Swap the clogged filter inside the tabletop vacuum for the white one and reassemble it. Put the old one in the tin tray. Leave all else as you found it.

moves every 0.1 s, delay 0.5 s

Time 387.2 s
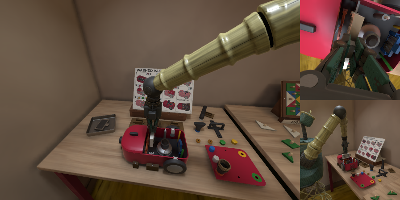C531 R504606351500600500599500487011e585482291

Re499500501
hold
hold
R500501500
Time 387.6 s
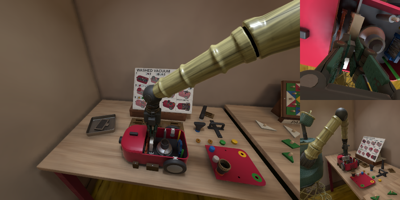C531 R504615351500600500599500487011e583485297

R501503500
R501505500500499501500
R500505500
R501507500
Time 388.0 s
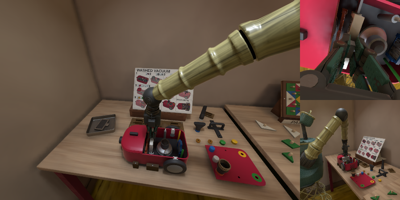C531 R504616351500600500599500487011e582485297

R500510500
R499500500500500500500
R500500500
hold
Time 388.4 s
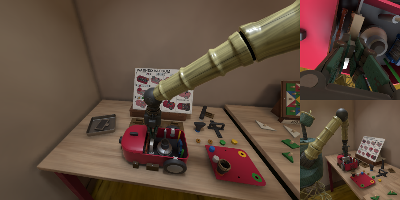C531 R504617352499600499599501488011e583486298

hold
hold
hold
R499499500501500498500
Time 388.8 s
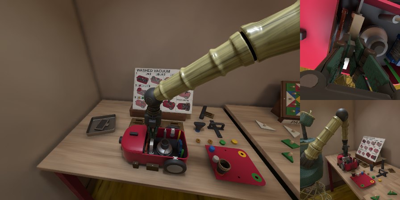C531 R504617351499600500599501488011e584486297

hold
R498499500
hold
hold
hold
